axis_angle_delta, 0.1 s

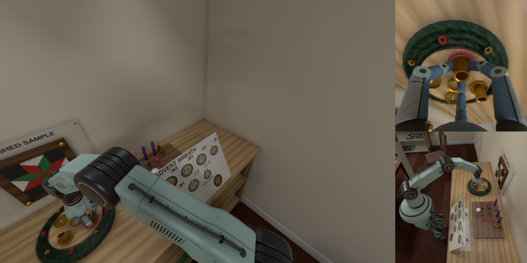R 590 274 73, 2 5 -100, -48 88 3, 35, tips 0 -25 147, 22 13 146, -22 13 146. Base. Camera 30 148 782, 56 -57 -60, -71 -70 0

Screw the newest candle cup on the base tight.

position: 0.0 0.0 0.0; rotation: -0.03 -0.05 1.00 27.5; thumb: 0.0 0.0 0.0; index: 0.0 0.0 0.0; middle: 0.0 0.0 0.0
